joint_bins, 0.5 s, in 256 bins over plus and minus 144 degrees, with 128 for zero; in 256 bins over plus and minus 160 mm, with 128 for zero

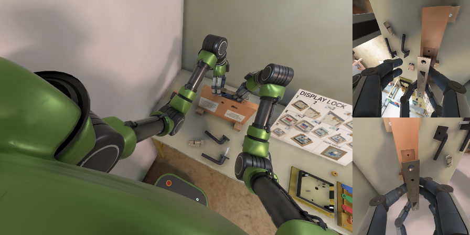R joints -12 30 97 9 -88 -158, 641 -34 230, -9 35 -93, -100 -2 9, 7, tips 0 -10 143, 12 14 146, -12 15 148. L joints -9 35 91 17 -101 -161, 614 49 241, -35 -33 -88, 94 -14 -32, 46, tips 0 38 147, 12 -26 147, -12 -26 147. Torso joints 637. Base. Camera 95 30 824, 42 22 -88, 46 -89 0

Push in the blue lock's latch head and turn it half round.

128 128 128 128 128 128 0 128 127 129 128 128 128 128 128 128 128 132 120 128 131 127 56 128 122 126 128 128 128 128 128 128 128 128 128 128
